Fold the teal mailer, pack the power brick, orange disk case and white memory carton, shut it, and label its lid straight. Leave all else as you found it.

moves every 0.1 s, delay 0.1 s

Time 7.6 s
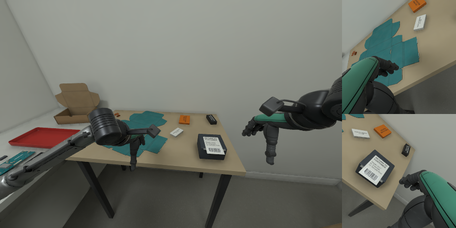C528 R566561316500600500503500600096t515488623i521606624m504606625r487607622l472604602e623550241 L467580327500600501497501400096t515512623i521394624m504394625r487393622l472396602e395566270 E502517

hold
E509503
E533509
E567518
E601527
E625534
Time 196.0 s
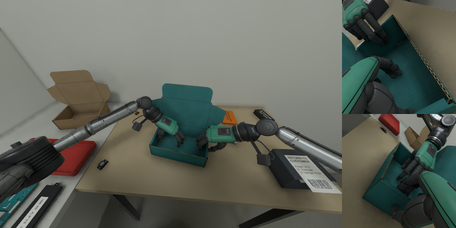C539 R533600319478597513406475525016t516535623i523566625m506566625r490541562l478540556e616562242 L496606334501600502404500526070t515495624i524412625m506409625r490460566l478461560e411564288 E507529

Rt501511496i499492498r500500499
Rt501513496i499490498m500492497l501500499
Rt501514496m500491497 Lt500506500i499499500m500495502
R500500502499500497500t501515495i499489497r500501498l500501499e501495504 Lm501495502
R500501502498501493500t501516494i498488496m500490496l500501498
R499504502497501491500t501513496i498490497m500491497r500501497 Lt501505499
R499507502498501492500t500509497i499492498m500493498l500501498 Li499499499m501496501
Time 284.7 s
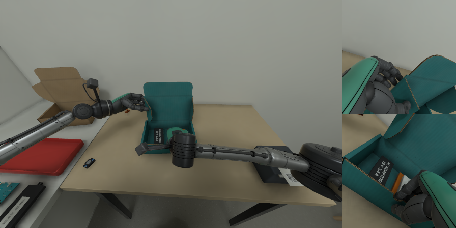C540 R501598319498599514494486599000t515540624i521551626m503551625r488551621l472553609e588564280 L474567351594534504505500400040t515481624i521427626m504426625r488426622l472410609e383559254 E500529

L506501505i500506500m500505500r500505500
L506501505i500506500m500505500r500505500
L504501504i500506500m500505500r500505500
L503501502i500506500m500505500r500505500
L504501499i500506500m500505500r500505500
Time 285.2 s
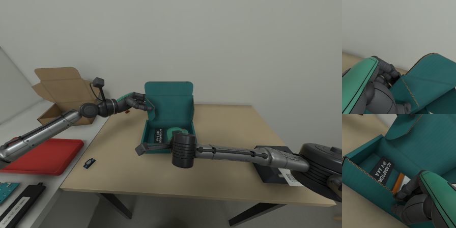C540 R501598319498599514494486599000t515540624i521551626m503551625r488551621l472552608e588564280 L476567354594534504505500400034t515484624i521435626m504434625r488434622l472410609e385561257 E500529

L506501496i500506500m500505500r500505500
L505500496m500505500r500505500
Li500500499m500505500r500502500
Lt501498501i500501500m501500500
Lt502483498i500509497m500502498r500502499
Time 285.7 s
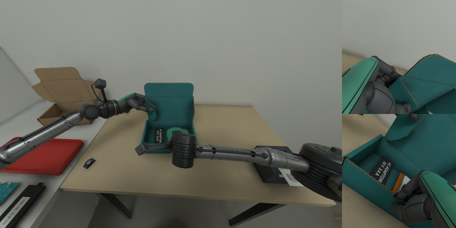C540 R501598319498599514494486599000t515540624i521551626m503551625r488551621l472552608e588564280 L478568353594535505505500400029t514485624i521441625m504441626r488439622l472410609e385561257 E500529

Lt504468492i499516494m500506496r500504499l500501500
Lt505460486i499521491m500511495r500506498l500502501
Lt503471489i499518491m501510496
Lt502479491i498521491m501512496l501502501
Lt502478491m501512496l501501500
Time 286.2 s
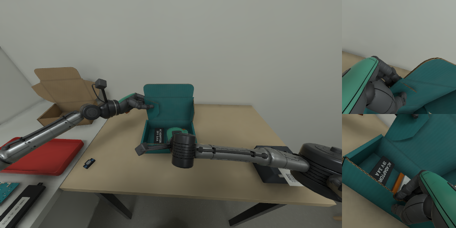C540 R501598319498599514494486599000t515540624i521551626m503551625r488551621l472552608e588564280 L478568353594535505505500400003t515464621i519448623m504445623r487443621l472411609e385561257 E500529

Lt503477490i500522490m501513495r501503499
Lt503474489i498523490m501513495l500499500
Lt503473488m500513494
R500501500500501500500t505528487i498482492m501492496r501495498
R500499499500503500500t501510497i499494498m501497499r500498499
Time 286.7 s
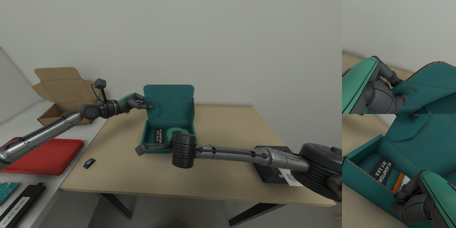C540 R501598319498599514494486599000t515539624i521551626m503551625r488551621l472552608e588564280 L478568353594534505505500400002t515467623i520452625m508449624r488445620l472413610e385561257 E500529

R500496499500506500500t500499500i500501500m500501500r500501500l500501500
R500494499t500499500i500501500m500501500r500501500l500502500
R499491500t500499499i500503500m500502499r500502500l500502500
R500482500t500500499i500503500m500503500r500503500l500503500
R500471500t500497499i500508500m500507500r500507500l499507500
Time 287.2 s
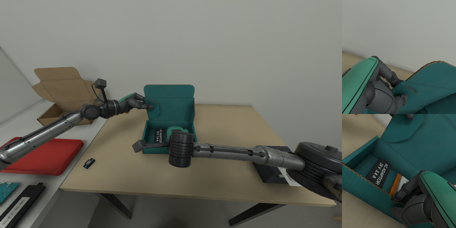C540 R501596319499599514500486599002t515535625i521553626m503553625r487553622l472554609e586564281 L478568352594534505505500400002t515467623i520452625m508450624r488445620l472413610e385561257 E500529

R499459500502500500500t500490500i500512500m500512501r500511500l500510500
R497451501504500500500t500484500i500516500m500516500r500515500l500514501e491480513
R494448502509500500500t500482500i500517499m500517500r500517500l500517501e488477514
R491449503514500500500t500486500i500515500m500515500e486478513
R489450504517500500500t500493500r500511500l501511500e485477512
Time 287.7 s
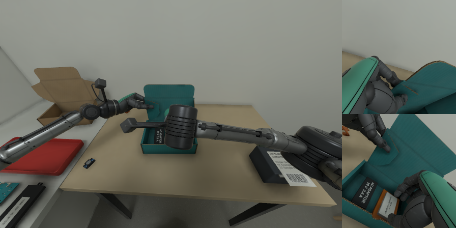C540 R499572320499597523500477597039t515518624i521572625m503572625r487572622l472573610e583556286 L478568352594534505505500400002t515467623i520452625m508450624r488445620l472413610e385561257 E500529

R489450505518500500500t500498500l501507500e485476512 Lt504471487i498521489m497512493
R489452508518500500500e486476510
R489456513518500500500e488477507
R488460520518500500500m501500500e491479505 Lm501509496
R488465527518500500500e493482504
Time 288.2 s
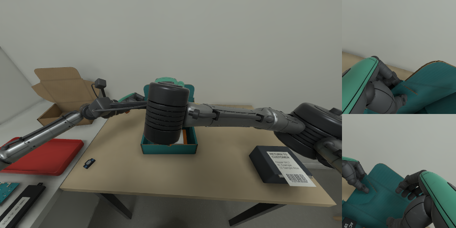C540 R493547326499585553500447585050t515514624i521579626m503579625r487580622l473582610e576544292 L478568353594534505505500400002t514467623i521452625m503450624r488446620l472413610e385561257 E500529

R488470534519500500500e495486503
R489474539519500500500e496489502
R490477542518500501500e496492502
R490482543516500501500e495495502
R494495542511499500500e496501501
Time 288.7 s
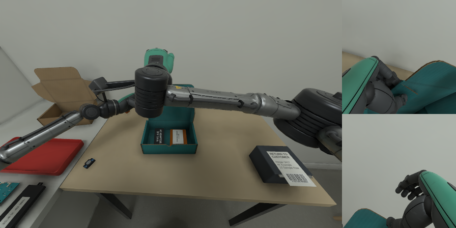C540 R487531347500563578500422563050t515514624i521579626m504579625r487580622l473582610e572535293 L478567352594534505505500400002t515467623i521452625m504449625r488446620l472413610e385561257 E500529

R498508538e498505500
R500516524e500508499
R500517508501500501500e500508499
R500511500 Lt503471487m501510494
hold
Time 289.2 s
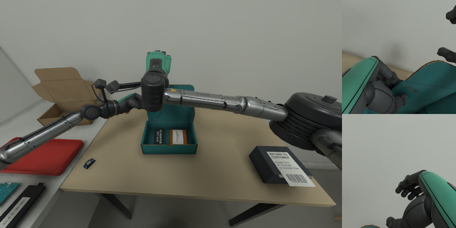C539 R486536360499557582500418557050t515514624i521579626m504579625r487580622l473582610e571538294 L478568353594534505505500400002t515467623i521452625m504449625r488446620l472413610e385561257 E500529

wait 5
R501501500
Rt500499501
hold
hold
R500500494t500499500
R500500488
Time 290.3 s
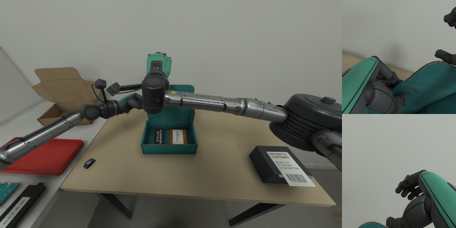C539 R486536360499557582500418557049t515514625i521579626m504579625r487580622l473582610e571539294 L478568353594534505505500400002t515467623i521452625m505449625r488446620l472413610e385561257 E500529

R500500486t500498499
R500501487
R500502488
R500503488499500500500t500496500
R500504488497500500500t500495500
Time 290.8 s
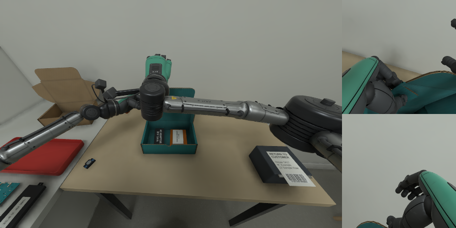C539 R486537354499557582500418557047t515517624i521579626m504579625r487580622l473582610e571540293 L478568352594535505505500400002t514468623i521453625m505450624r488445620l472413610e385561257 E500529

R500506488495500500500e500499500 Li498518490r500501500
R500509489492500499500t500494500
R500511491490500499500t500493500
R500513493487500500500 Lt506469486i498517491r500503499
R500513495484500500500t499492500
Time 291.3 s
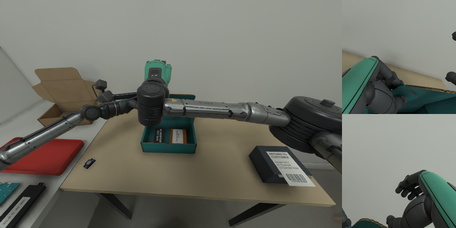C539 R486540348499565576500424565047t516517624i521579626m504579625r487580622l473582610e571540293 L478568352594535504505500400002t513469623i521454624m505450624r488444620l472413610e385561257 E500529

R500514497482500500500
R500514499481500500500t498492500e495500501
R500514501481500500500
R500514503480500499500
R500516505480500499500
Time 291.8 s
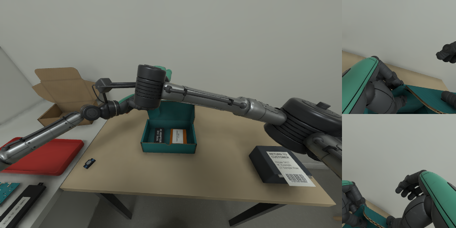C539 R486548346499586552500448586048t516516624i521579626m504579625r487580622l473582610e569541294 L478568352594535504504500400002t513469623i521454624m505450624r488445620l472413610e385561257 E500529

R500517506481500500500t498491500 Li498516492r500504498
R500516507482500500500t498490501
R500513508483500500500
R500511507485500500500
R500509505488500500500t498493500
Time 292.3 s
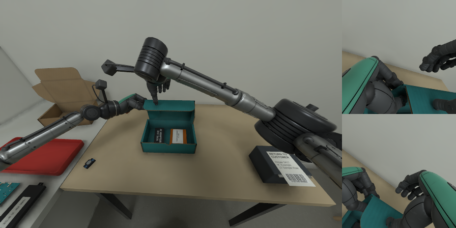C539 R486554348499598520500480598051t515513625i521579626m504579625r487580622l473582610e564543295 L478568352594535504505500400002t513469623i521454624m505450624r488445620l472413610e385561257 E500529

R500505503493500499500
Rt499498500
R500502501500500500500
Rt499501500
Rt499502500
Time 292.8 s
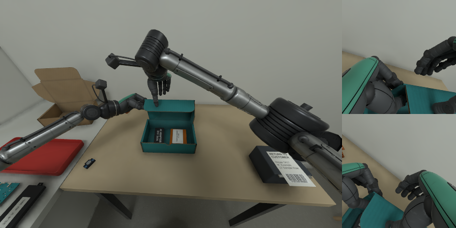C539 R486556348499600508500492600055t514509625i521579626m504579625r487580622l473582610e562542295 L478568352594535505505500400002t513469623i521454624m505450624r488445620l472413610e386561257 E500529

R500501500t500503499
Rt500504499 Lt504479493i499511495m500506497r500503499
Rt500504499 Lt501495499i500503499m500502499r500501500
R500501501t500504500 Lt500501500i501500500m500499500r500499500
Rt500505500 Lt500501500i502499501m500499500r500498500l500498499
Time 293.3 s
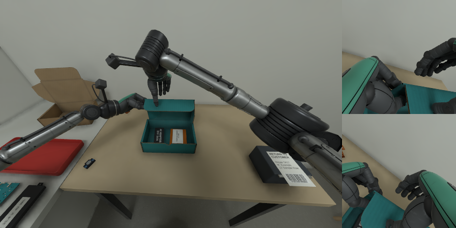C539 R486556348499600508500492600053t514511624i521579626m504579625r487580622l473582610e562542295 L478568353594534505505501400003t513469623i518453624m505449625r488445620l472413610e385561257 E500529

Lt500502499m500498499r500498500l500497499
Rt501506500 Lt500502499i500498500m500498499r500497500l500496499
Lt501506500i500491500m500490500r500495500l500494498
Rt501505500 Lt502512501i500479499m500485500r500490500l500490496
Lt503518501i500471498m500482500r500485501l499487494
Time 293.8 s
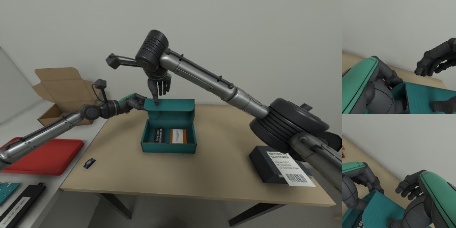C539 R486556348499600508500492600050t514514624i521579626m504579625r487580622l473582610e562542295 L478568353594535505505500400013t512474623i521448625m505444625r488441620l472409609e385561257 E500529

Lt504523500i500476499m500481500r500481501l500489495
Lt504526499i500481501m499482501r500479501
Rt501501501 Lt503524497i500488501m499484500r500483500
Lt503517497r500490500l500498499
Rt502500501 Lt499499501m500495500
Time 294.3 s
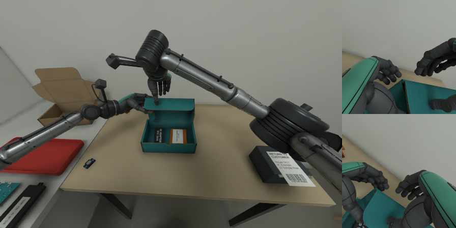C539 R486556348499600508500492600048t514516624i521579626m504579625r487580622l473582610e562542295 L478568353594535505505500400078t517507623i521414625m504416625r488414622l472398603e385561257 E500529

Lt498490502
Rt502499500 Lt497488503
Lt497489502
Rt501497500 Lt497490502
Lt497490501
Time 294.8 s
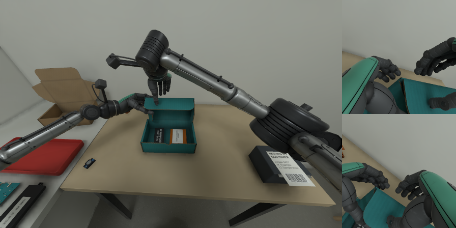C539 R486556349499600509500491600047t515517625i521579626m504579625r487580622l473582610e562542295 L478568352594534505505500400082t517507623i521411625m504410625r488410622l472396602e385561257 E500529

Rt501497500 Lt497490501
Rt501496500 Lt497491501
Rt500496500 Lt497492501
hold
Ll500501501
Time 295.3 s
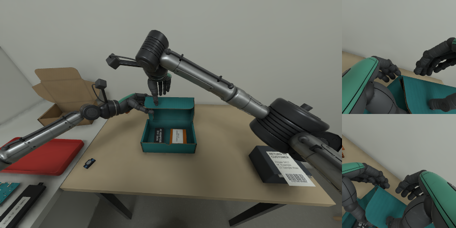C539 R486556349499600509500491600049t516515624i521579626m504579625r487580622l473582610e562542295 L478568352594534505505500400076t516502624i521411625m504410625r488410622l472396602e385561257 E500529

Rt499497500 Lt497494500l500502501
Ll500503502
Lt496495500l500503502
Ll500503502
Rt499498500 Ll501503502
Lt497496501l501503502
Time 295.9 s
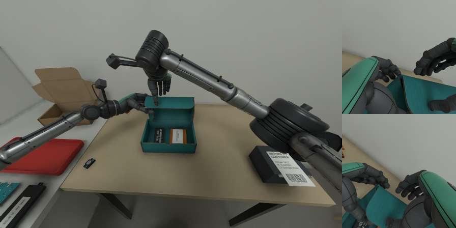C539 R486556349499600509500491600050t516514624i521579626m504579625r487580622l473582610e562542295 L478568352594534505505500400075t515501624i521411625m504410625r488410622l472400605e385561257 E500529

L495501502l500504502
Rt499499500 L483501502l500503501
L470501502500500501500t499496500l500503501
L460503502501502503500t502501500l500503501
Rt499501501 L459506503502505505500t503503499l500504502
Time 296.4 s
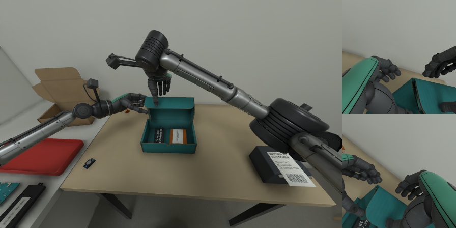C540 R486556348499600508500492600052t515512624i521579626m504579625r487580622l473582610e562542295 L470568353593536504505500400071t512497625i521411625m504411625r488410622l472406607e384560254 E500529

L471510504502509509500t502502499
R501501499t499502500e501496501 L486512505503512512500t501499499l500501501
R502501495500502500500e504494501 L495513505503514513500t500497500
R502501492500503500500t499503500e504494500 L499514505503514513500t500497500
R501502491498502500500t499502500e503495500 L500514504504513513500
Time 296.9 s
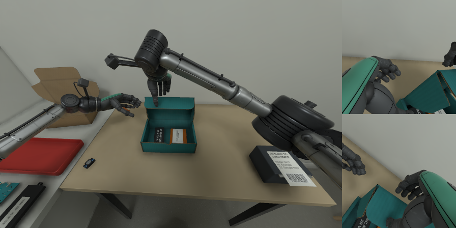C540 R486556347499600508502492600050t515514625i521579626m504579625r487580622l473582610e563541295 L458574354585552489485504401072t515497624i521411625m504411625r488410622l472410609e385562256 E500529

R500504490496501500500e503494500 L500513504504512513500
R500509489495501500500e504494500 L499514504503512514500
R500512489494500500500e505494500 L500513505503513514500
R500515489495500500500t499499500e505500499 L500514504504513513500
R500517489 L502515503504512513500
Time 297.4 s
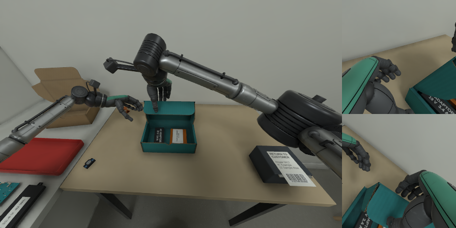C540 R486560341499600500503500600048t515516625i521579626m504579625r487580622l473582610e564538295 L458583356565572475461504408070t515496624i521411625m504411625r488410622l472410609e392561266 E500529

R500519487500500500500 L506517501503511512500
R500521486502500500500 L512520498502510510500
R500522487503500500500 L517519495
R500519489504500500500t500500499 L520516492501502502500
R500511493t501501499 L520515491
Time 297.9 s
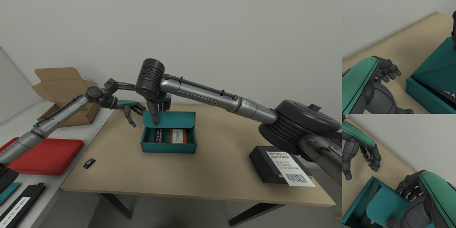C539 R486571334499600502504498600052t514512625i521579626m504579625r487580622l473582610e567543294 L462593355549582469447500415070t515496624i521411625m504411625r488410622l472410609e397562272 E500529

Rt501503499 L519513492
Ri500498499r500497500l500499500 L515511494
Rt501510500i500495499m500498500r500494500l500494500 L511508495
hold
hold
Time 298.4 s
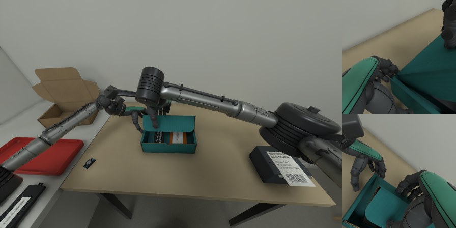C539 R486572333499600503504497600053t515511624i521579625m504580625r487577622l473579610e568544294 L470599352548582470446500416070t515496624i521411625m504411625r488410622l472410609e398565271 E500529

Rm500498500r500499500 L500500500
Rt500508500
hold
hold
R500504499502500500500t500506500i500498500 L500500498
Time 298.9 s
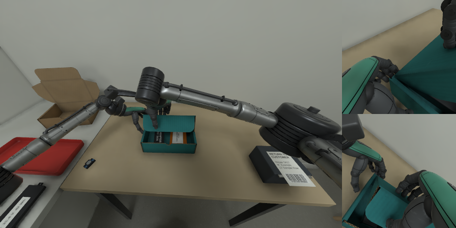C539 R486572333499600503504497600051t515512624i521578625m504579625r487576622l473576610e568544294 L470599352548582470447500415070t515496624i521411625m504411625r488410622l472410609e398565270 E500529

R500508498505500500500t500504500m500499500 L499500496500499500500
R500512497507500500500i500499500 L499500496
R500513497507500499500
R500513498507500500500t500507499
R500512499507500500500t500510499i500499500m500499500r500499500 Li501503501
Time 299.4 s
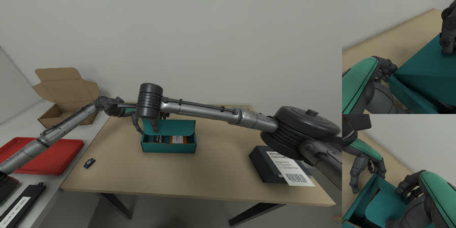C539 R486576332500599513503487599052t514510625i521578625m504579625r487576622l473576610e569546293 L470599350549582470447500415072t515496624i521409625m504411625r488410622l472410609e397566269 E500529

R501511500508500500500
R501511500508500500500
R500512499507500500500t500507500e502502499 Li500504500
R500512498506500500500t500505500
R500511497504500500500t500504500i500500501 Li500505500
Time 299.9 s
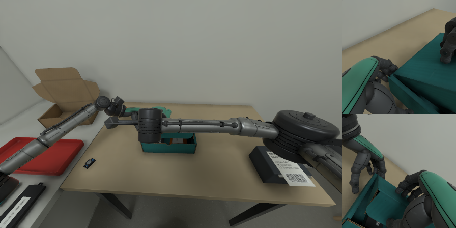C539 R486581331500596527503473596051t514512624i521577625m504579625r487575622l473576610e570548293 L470599351549582470447500415071t515496624i521409625m504411625r488410622l472410609e397566269 E500529

R500510497503500500500t499503500i500501500m499500500
R500510496
R500511496t500506500m500499500
R500508497t500511499i500498500m500497500
R500505499 Li500505500
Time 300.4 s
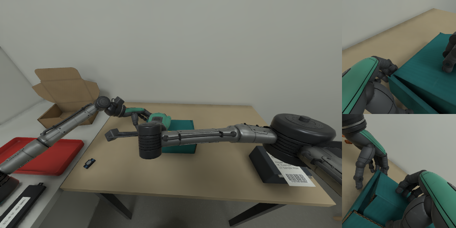C539 R486586329500595531503469595055t514509625i521579625m504580625r487576622l473576610e570550292 L470599350549582470447500415071t515496624i521410625m504411625r488410622l472410609e397566269 E500529

Rt501510499i500497500m500497500
Rr500498499 Li500505501
Rt501508500
R500502499498500500500t500504500i500499500m500499500r500499500
R500502496496500500500t500499500i500501500m500501500r500501501 Li501506500
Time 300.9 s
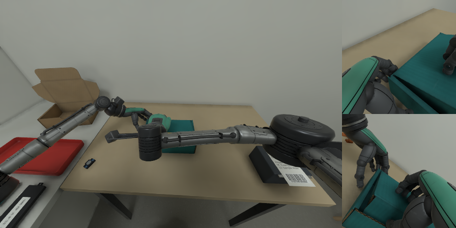C539 R486586328500595531503469595054t514511624i521578625m504581625r487575621l473576610e570551292 L470599351549582470447500415071t515496624i521410626m504411625r488410622l472410609e397566269 E500529

R500504494494500500500i500501500m500501500r500502501l500501500
R500506494493500500500t500498500i500502500m500501500r500503500l500502500
R500507494492501501500t500497500i500502500m500502500r500503500l500503500
R499507495492501501500t500495500i500504500m500503500r500504500l500505500 Li500501500
R499507495493500500500t500491500i500512500m500509500r500514500l500512499
